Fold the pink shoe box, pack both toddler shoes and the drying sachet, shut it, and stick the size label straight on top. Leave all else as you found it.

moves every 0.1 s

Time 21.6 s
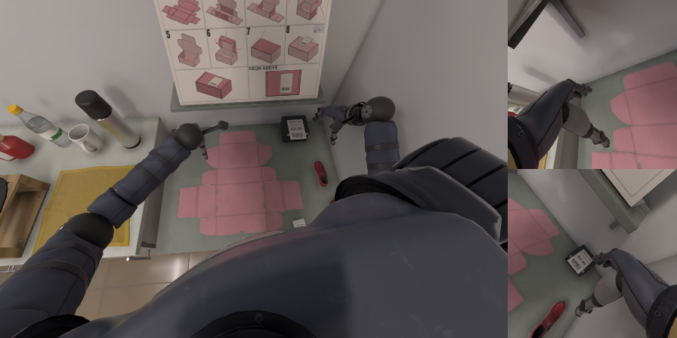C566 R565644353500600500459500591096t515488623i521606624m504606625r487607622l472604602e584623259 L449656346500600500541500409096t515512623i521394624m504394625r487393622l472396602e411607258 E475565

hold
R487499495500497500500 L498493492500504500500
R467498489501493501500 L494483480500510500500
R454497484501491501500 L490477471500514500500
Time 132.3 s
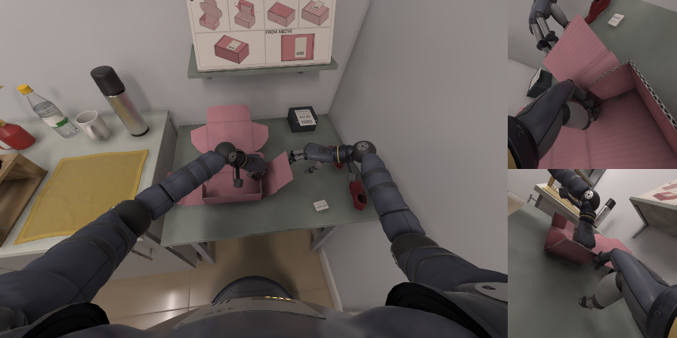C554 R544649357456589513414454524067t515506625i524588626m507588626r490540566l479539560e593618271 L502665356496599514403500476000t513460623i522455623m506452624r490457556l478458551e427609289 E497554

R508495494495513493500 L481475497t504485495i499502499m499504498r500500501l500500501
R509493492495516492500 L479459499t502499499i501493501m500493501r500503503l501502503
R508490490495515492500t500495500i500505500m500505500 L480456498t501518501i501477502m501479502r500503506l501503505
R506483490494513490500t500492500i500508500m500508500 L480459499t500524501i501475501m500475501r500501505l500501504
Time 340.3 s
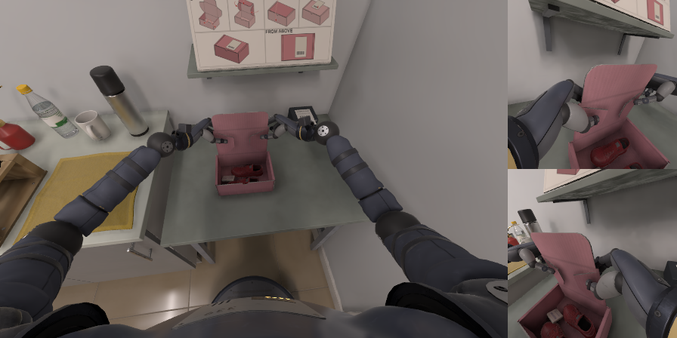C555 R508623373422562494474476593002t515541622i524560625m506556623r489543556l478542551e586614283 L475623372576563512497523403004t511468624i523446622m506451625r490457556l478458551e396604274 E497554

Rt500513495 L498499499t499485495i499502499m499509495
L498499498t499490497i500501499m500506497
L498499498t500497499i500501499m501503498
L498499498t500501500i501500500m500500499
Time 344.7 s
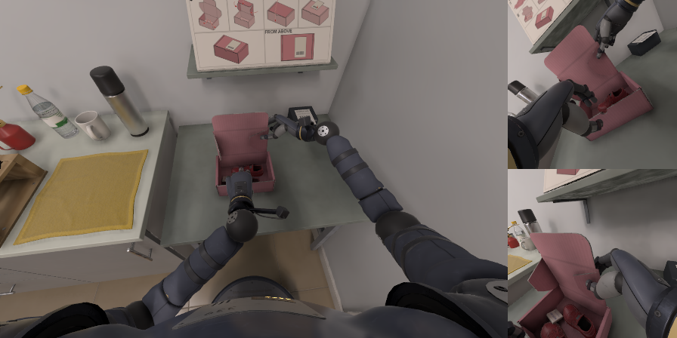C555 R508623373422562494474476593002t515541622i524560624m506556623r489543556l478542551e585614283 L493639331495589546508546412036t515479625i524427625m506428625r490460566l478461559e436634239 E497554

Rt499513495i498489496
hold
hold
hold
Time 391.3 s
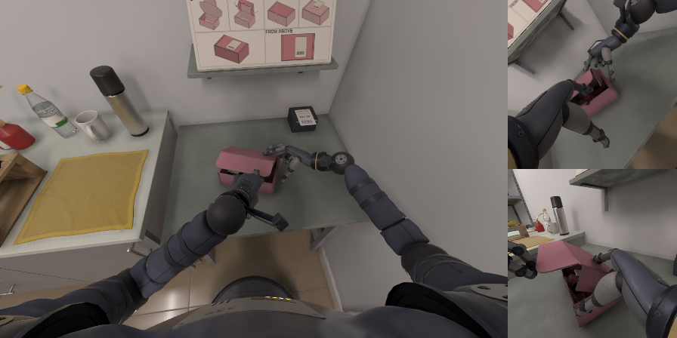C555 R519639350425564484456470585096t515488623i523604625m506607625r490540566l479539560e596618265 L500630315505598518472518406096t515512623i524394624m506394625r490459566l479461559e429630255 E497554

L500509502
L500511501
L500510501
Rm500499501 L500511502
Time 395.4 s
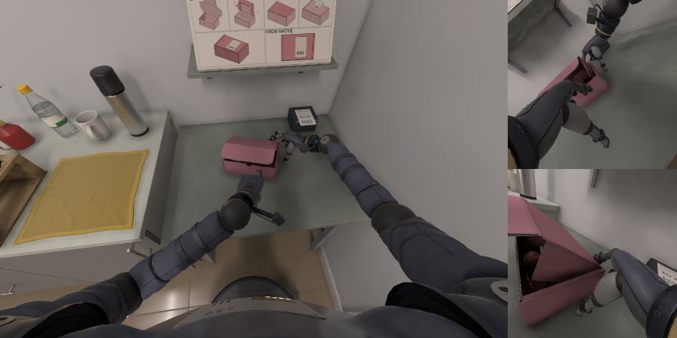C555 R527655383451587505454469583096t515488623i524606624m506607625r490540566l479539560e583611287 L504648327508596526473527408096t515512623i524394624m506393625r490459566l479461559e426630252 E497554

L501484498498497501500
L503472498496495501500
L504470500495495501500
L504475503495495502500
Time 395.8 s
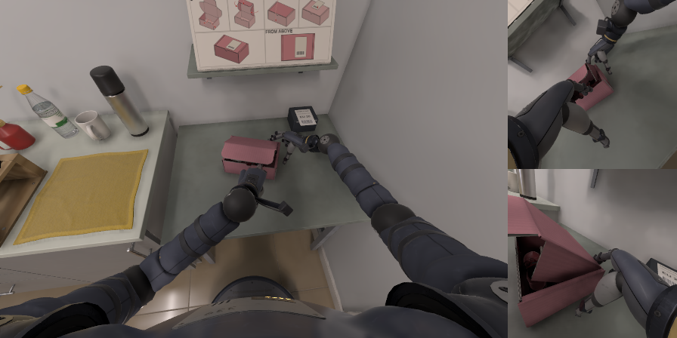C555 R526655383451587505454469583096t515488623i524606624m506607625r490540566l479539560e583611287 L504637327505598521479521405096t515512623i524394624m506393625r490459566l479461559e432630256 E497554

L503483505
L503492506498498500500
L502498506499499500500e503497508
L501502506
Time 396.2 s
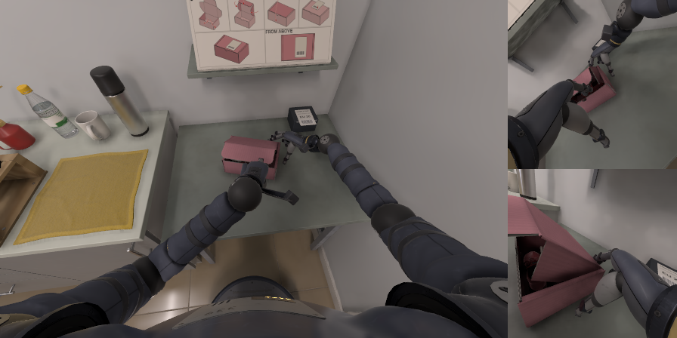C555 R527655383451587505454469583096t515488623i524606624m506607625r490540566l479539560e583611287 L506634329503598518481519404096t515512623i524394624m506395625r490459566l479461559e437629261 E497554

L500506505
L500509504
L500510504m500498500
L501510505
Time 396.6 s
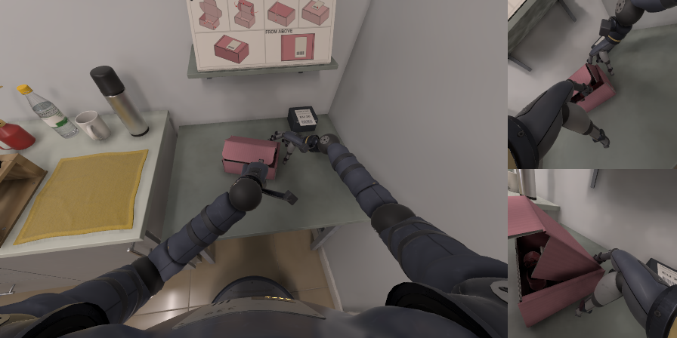C555 R527655384451587505454469583096t515488623i524606624m506607625r490540566l479539560e583611287 L506638331503598519481519404096t515512623i524394624m506395626r490459566l479461559e436629261 E497554

L501511507501500500500
L501512509502500499500m500497499
L502511510502500499500
L502510510m500496499
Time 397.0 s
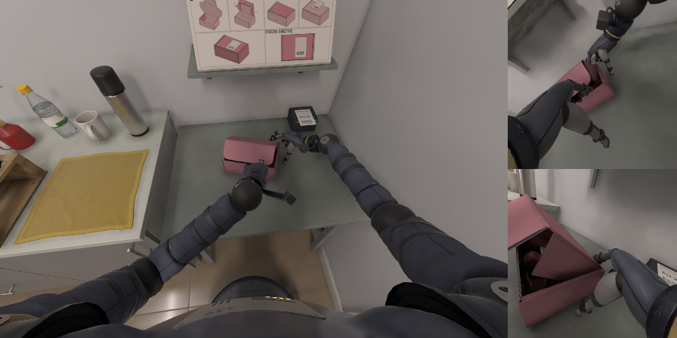C555 R527655384451587505454469583096t515488623i524606624m506607625r490540566l479539560e583611287 L507643335504598521481521404096t515512623i524394624m506395625r490459566l479461559e436629260 E497554

L502509511502500500500
L502508512503500500500
L502507512503500499500m500495499
L502507512503500499500
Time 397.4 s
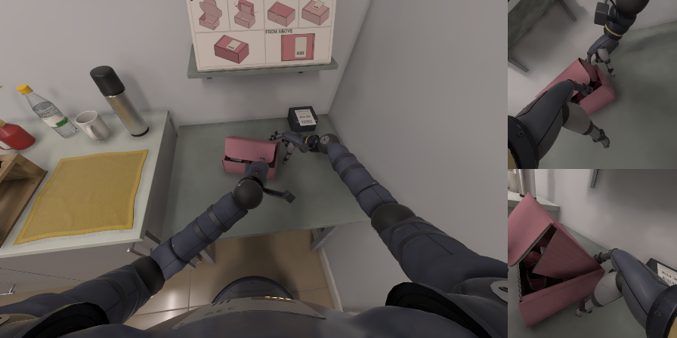C555 R527655384451587505454469583096t515488623i524606624m506607625r490540566l479539560e583611287 L508646340505597525481526405096t515512623i524394624m506394625r490459566l479461559e436629261 E497554

L502506512503500499500
L502505512503500499500
L502504508
L501503503
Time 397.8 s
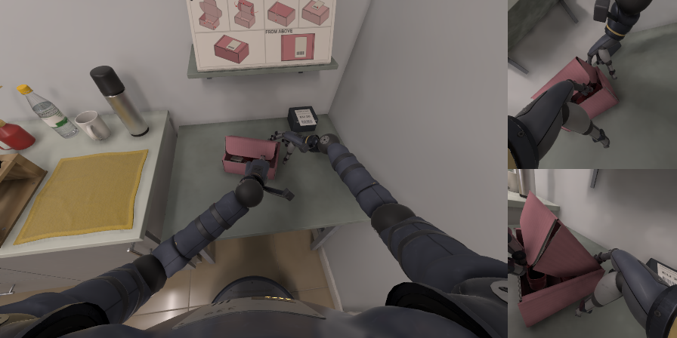C555 R527655384451587505454469583096t515488623i524606624m506607625r490540566l479539560e583611287 L508648344505596529482529406096t515512623i524394624m506393625r490459566l479461559e437628262 E497554

L500504500
L500506500
L500507500m500498500
L500506500m500499500
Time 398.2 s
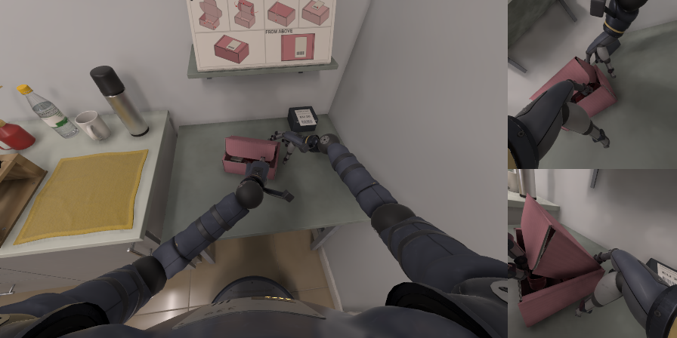C555 R527655384451587505454469583096t515488623i524606624m506607625r490540566l479539560e583611287 L508651344505596529482529406096t515512623i524394624m506392625r490459566l479461559e437629261 E497554

hold
hold
hold
R501490503499499503500 L500501500m500499500
R501479505497498506500 L500502501
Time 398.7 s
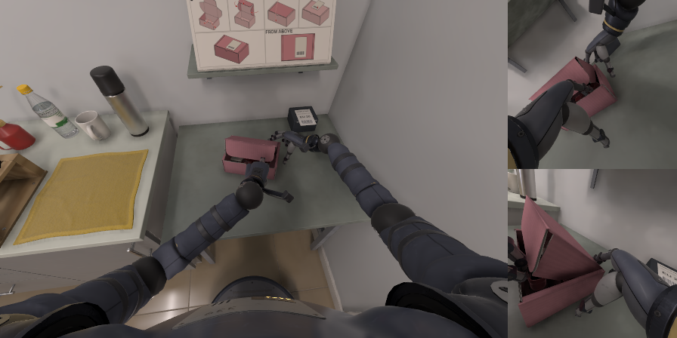C555 R527654384449586504454469583096t515488623i524605624m506607625r490540566l479539560e583611287 L508651344505596529482529406096t515512623i524394624m506392625r490459566l479461559e437629261 E497554

R500472501494496509500 Lm500500499
R499472494493494512500
R497478485493494513500 Lm500501500
R494484478493494512500e508503492
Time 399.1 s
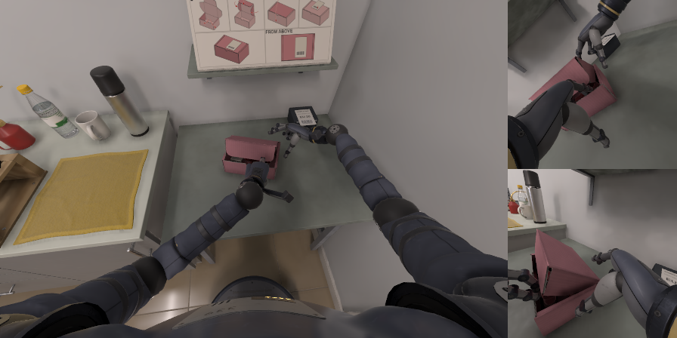C555 R525642381436576492453469583096t515488623i524605625m506607625r490540566l479539560e585609289 L509651344505596529482529406096t515512623i524394624m506393625r490459566l479461559e437629261 E497554

R492489474493495511500
R493492475493495510500 Li500501500
R494499481495497507500
R496505488498498503500
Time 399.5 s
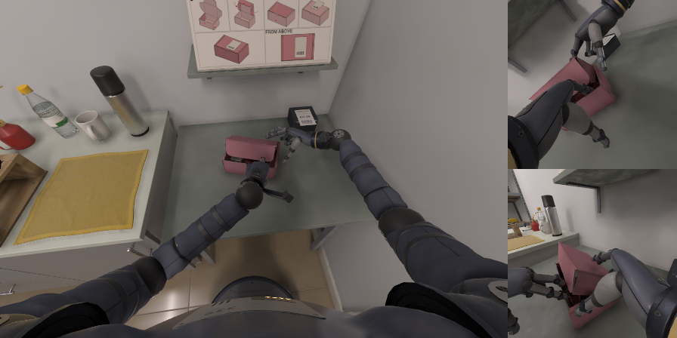C555 R522638371427566481452470582096t515488623i524605625m506607625r490540566l479539560e587612284 L508651344505596529482529406096t515512623i524395624m506393625r490459566l479461559e437629261 E497554

R498506492499499499500 L500503500501500500500m500501500
R499504495499499496500 L500504499503500500500
R500504495498499494500 L499504499503500500500
R499505495498499493500m500498501 L499504499503501499500i500498499
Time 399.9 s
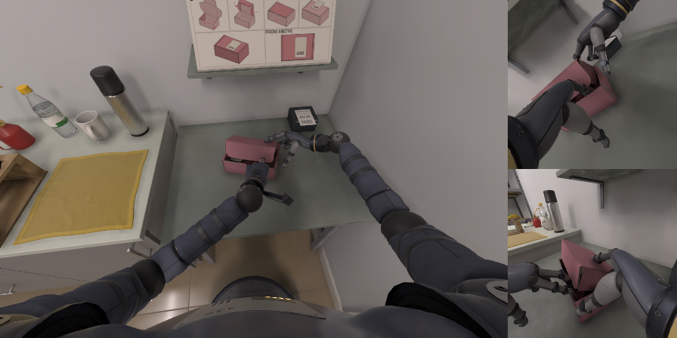C555 R522640367430568479449474582096t515488623i524605625m507609624r490540566l479539560e589612283 L508651344506594533482534408096t515512623i524396625m506394625r490459566l479461559e436629259 E497554

R499505496498499493500 L500504499504500499500e495501497
R499506496499498494500m499496502 L500504499504500499500e496501497
R499506497499498496500i499501500m499494502 L500504500504500499500i500498499m500498500
Rm498492502 L500504500504500500500i500497499
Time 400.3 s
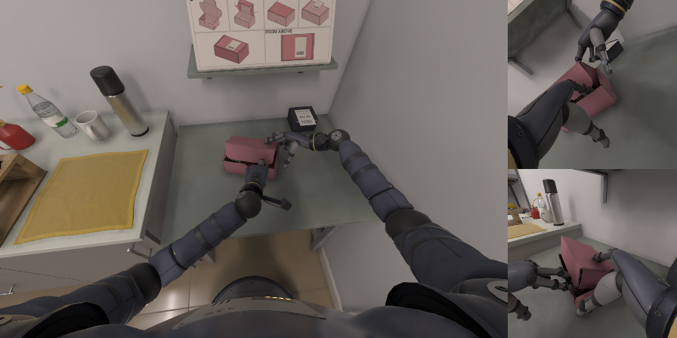C555 R522641366435573478447477582096t515488623i524607624m508612624r490540566l479539560e590611283 L508652344508592539483540410096t516512623i523396625m506396625r490459566l479461559e434630257 E497554

R498506498m498491502 Lm501497500
Ri499498501m498490502
Rm498489502 Lm501498500
Rm497488503 Lm501498500
Ri499498501m497487503 L500500501
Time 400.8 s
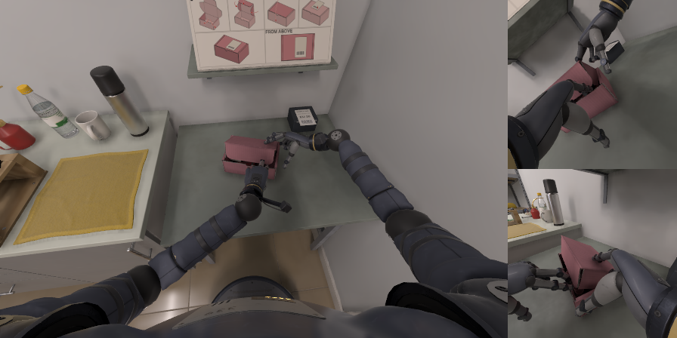C555 R522641366435573479447477582096t515488623i524607624m507611624r490540566l479539560e590611283 L508653344507591541482542411096t516512623i524394624m506394625r490459566l479461559e434630256 E497554

Rm497486503 L499498501496501501500i500499499
L499495501492502501500
Ri500498501m498485503 L499494501490503502500
R499507497497499498500 L499494501490503502500
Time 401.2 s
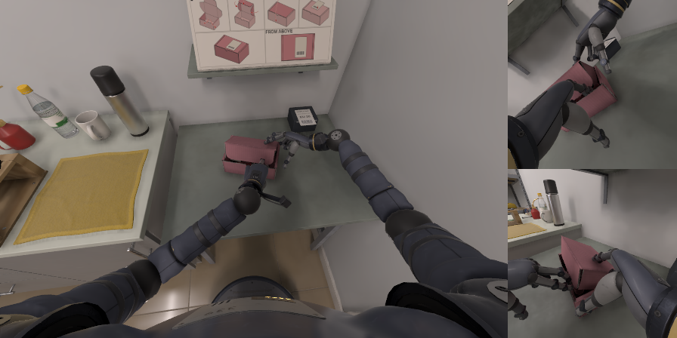C555 R522640366435573479447476581096t515488623i523606624m507610625r490540566l479539560e590611283 L508651344507594532479533408096t515512623i524395624m506395626r490459566l479461559e434629260 E497554

R499508497497499497500m497484503 L499494501490502502500
R499509497497498496500m497484502 L499494501491502503500m501497499
R499509497497498496500m497484502 L498494500491503503500m501496499
Rm497483502 L498494500491503502500
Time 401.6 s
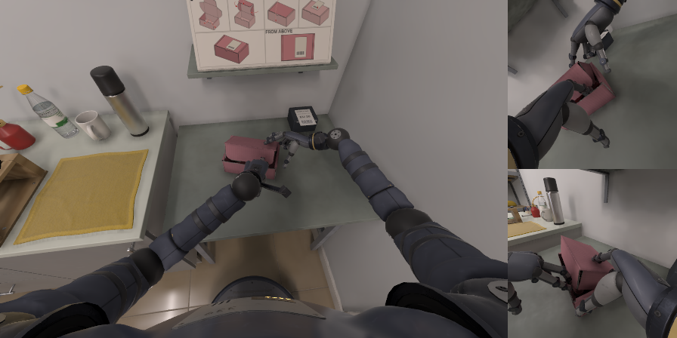C555 R522640367436574478446477581096t515488623i524604625m507609625r490540566l479539560e590611284 L507649343504598518475518405096t515512623i524395624m506395626r490459566l479461559e435626266 E497554

Li500497498
Ri500502499 L500499501
Li501495497m499496499
R500504498m498489501 Li501496498
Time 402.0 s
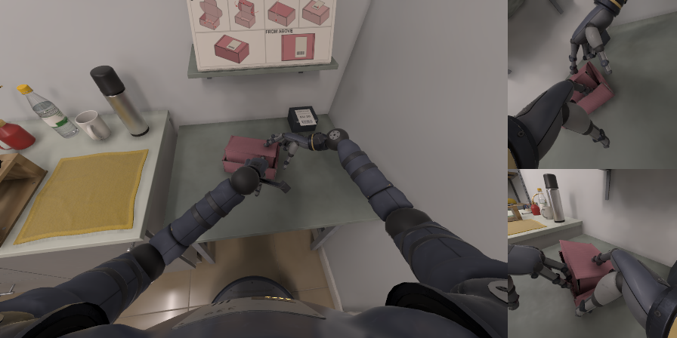C555 R522642366437575477445479581096t515488623i523602625m506604626r490540566l479539560e590611284 L507648343503599513474514405096t515512623i524395625m507394626r490459566l479461559e435626268 E497554

Rm498490501 Li500498499
hold
Rm499491501 L500500501i500498499m499496498
L499498497500499500500
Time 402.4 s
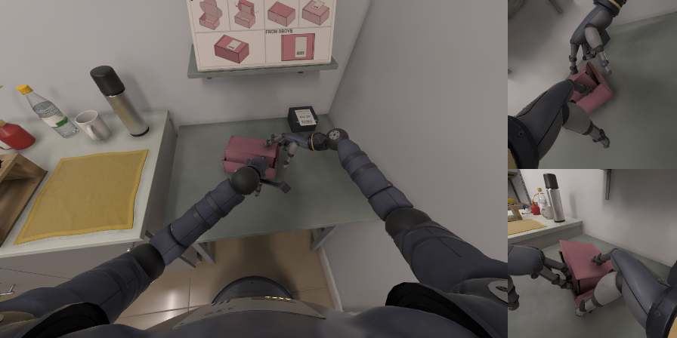C555 R521642366438575477445479581096t515488623i523602626m505604626r490540566l479539560e590611284 L507648342503599513474514405096t515512623i523397625m507395625r490459566l479461559e435626268 E497554

Rm499492501 L498495491m499495498
R501506497498499496500 L495492484502500499500m499495499
R501506497498498493500m500496501 L491490479504502499500m500499500
R500505498499498493500m500499500 L488489476506502499500m500503501e477503482
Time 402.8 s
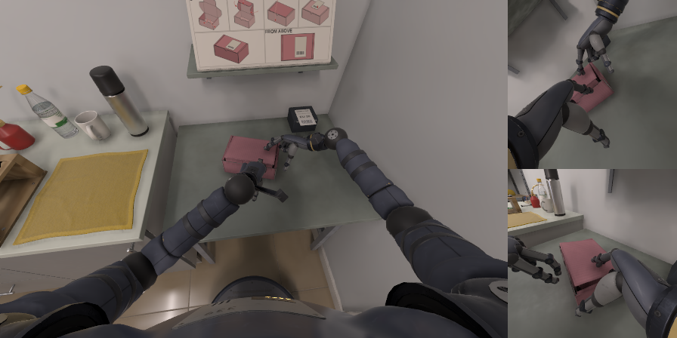C555 R522644365443578474442485580096t515488623i523602626m505599627r490540566l479539560e591610284 L504644335505598518473518406096t516512623i523398625m506390624r490459566l479461559e431627263 E497554

R499506499499499495500m500501500 L488490476507502498500
R499507499499499495500m500503500 L492494485
R499506499499499496500m500504500
R500504500499499498500m501504500 L500500501500500500500
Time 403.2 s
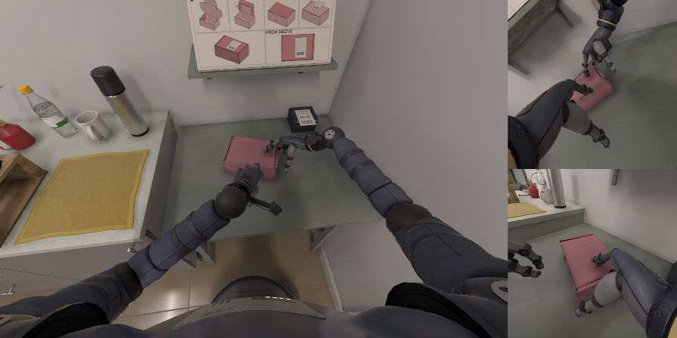C555 R522646364448581473441489580096t515488623i523602626m506601626r490540566l479539560e591609286 L501642330507597523472524407096t515512623i523398625m506393625r490459566l479461559e425628258 E497554

Rm500505499
Rm499505499
Rm499505499
L500500500
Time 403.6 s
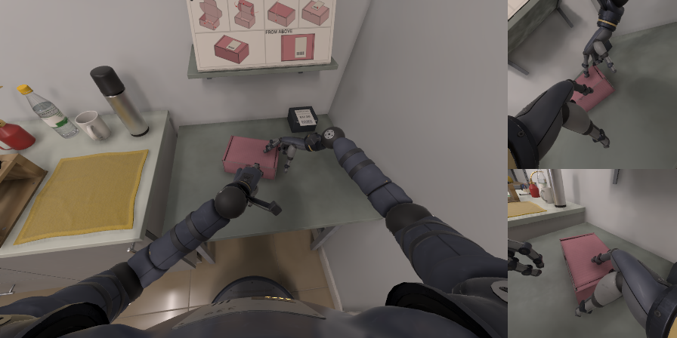C555 R522647364449581472440489579096t515488623i523602626m507606625r490540566l479539560e591609286 L501642330507597523472524407096t515512623i523398625m506393625r490459566l479461559e425628258 E497554

Rm498503500
R500499500500500500500t500504501i500498500m499496500 L500499502500501500500t500493501i500502500m501505500
R500491501501501499500t500511501i500490500m499488500 L494491513498508501500t500485501i500510500m501513500
R502482502503502499500t500514501 L487483524496515502500m500513500
R507481504508505500500t500513500m500488500 L484479529496517502500t500491501i500506499m500513501
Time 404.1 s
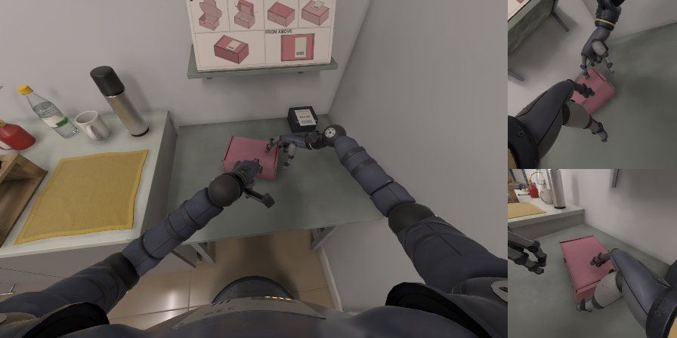C555 R522643364449582475441488580080t515499625i523592626m506596625r490540566l479539560e592608285 L499638335507598519461520410079t515500624i523408626m506405625r490459566l479461559e421624265 E497554

R512485505513508500500t500512500i501493499m500488500 L485479530496517502500t500492501m500506500
R515486505515509500500t500512500i501490500m500488500 L488481529496518502500i500503500m500505500
R515487505516509501500t500513500i500489500m500488500 L489485529496518502500t499507498m500505500
R515489506516510501500t500511500i500489500m500488500e515503481 L490491530496517503500t499501499i500503499m500505500
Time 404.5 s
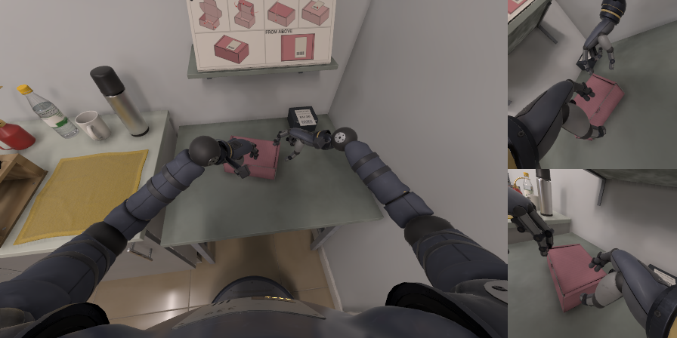C555 R528637368447585500452470582052t515514625i524582626m506581625r490540566l479539560e599609277 L493630348507599511437513423067t515494625i523411626m506413625r490459566l479461559e413612279 E497554

R514491506515510500500t500501500i500499500m500499500 L491494530497517503500t500498500i500503500m500505500
R515492506515510500500t500511498i499494499m500495499r500500498l500500498 L493498530497518503500t500497500i500504500m500505500
R517495506515510500500t500503500i500495500m500497500r500500501l500500501 L494502530497518503500t500496500i500505500m500505500
R519499507515511499500t500509499i500493499m500493499r500500499l500500499 L495504530498517503500m500505500
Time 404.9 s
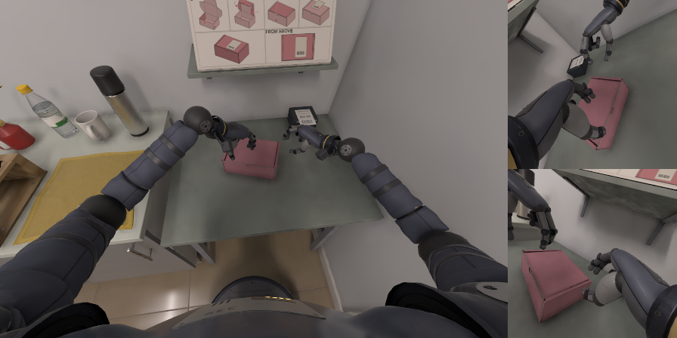C555 R535633372450582528465451580035t515524624i523574625m506574625r490540565l479539559e604611269 L490629361504600504418506443060t515493625i523416625m506419625r490459566l479461559e415602290 E497554

R520501507515511499500t500497500i500498500m500498500r500500501l500500501 L494504530498517503500t500497500i501505500m500505500
R521504507515511499500t500497500 L494504530498518503500t500497500i501505500m500505500
R522506507514512499500m500501501 L495503528498517503500t500496500i500505500m500505500
R522507507514512499500 L497502517499510502500t500496500i500505500m500505500
